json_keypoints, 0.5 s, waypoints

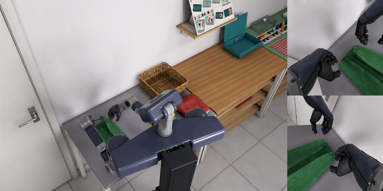R 571 106 892, -5 10 -99, 75 67 2, 26, tips 15 26 125, 21 67 125, 4 68 126, -12 68 122, -27 70 109. L 570 265 889, 3 -11 -99, -100 8 -4, 27, tips 15 -26 124, 21 -68 125, 4 -68 125, -12 -68 122, -28 -69 109. Base. Camera -603 373 2389, 63 -26 -73, -39 -92 0
{"right": {"points": [577.8, 94.7, 1011.3, 554.2, 90.8, 891.5, 588.6, 121.5, 892.6], "thumb": [15.2, 26.4, 124.5], "index": [21.0, 67.4, 125.2], "middle": [4.2, 67.6, 125.5], "ring": [-12.4, 67.8, 121.8], "little": [-27.4, 70.3, 108.9]}, "left": {"points": [566.3, 277.9, 1007.8, 546.6, 266.4, 887.6, 593.4, 262.9, 889.5], "thumb": [15.2, -25.8, 124.2], "index": [21.2, -67.7, 125.3], "middle": [4.1, -67.7, 125.2], "ring": [-12.3, -67.8, 121.8], "little": [-27.9, -69.5, 109.0]}, "base": [0.0, 0.0, 0.000]}

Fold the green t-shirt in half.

{"right": {"points": [609.9, 99.5, 1006.0, 587.6, 98.7, 885.9, 624.9, 125.6, 887.6], "thumb": [15.1, 25.6, 124.5], "index": [21.0, 67.3, 125.2], "middle": [4.2, 67.5, 125.6], "ring": [-12.4, 67.7, 121.9], "little": [-27.3, 70.1, 108.9]}, "left": {"points": [565.4, 276.7, 1006.7, 545.1, 264.7, 886.7, 592.0, 262.8, 888.1], "thumb": [15.2, -25.9, 124.2], "middle": [4.1, -68.3, 125.3], "ring": [-12.6, -67.5, 122.2], "little": [-27.7, -69.7, 109.5]}}
